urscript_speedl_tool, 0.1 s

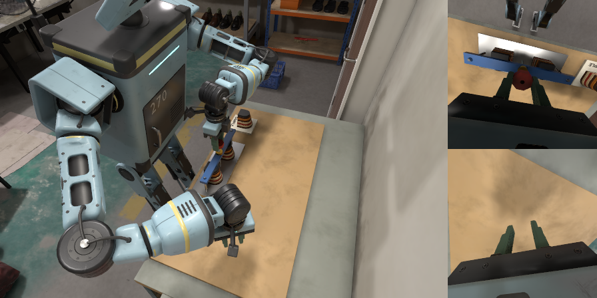R -2 764 343, 0 100 0, -97 0 -23, 35. L -45 683 665, 1 100 0, 38 -1 93, 36. Base. Camera 840, -3 73 68, 100 4 0

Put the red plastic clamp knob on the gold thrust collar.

speedl(in_tool([0.000, 0.000, 0.000, 0.00, 0.00, 0.00]), a=5) # right
rq_move(173) # right
speedl(in_tool([0.000, 0.000, 0.014, 0.00, 0.00, 0.00]), a=5) # left
rq_move(192) # left
set_base([0.000, 0.000, 0.00])
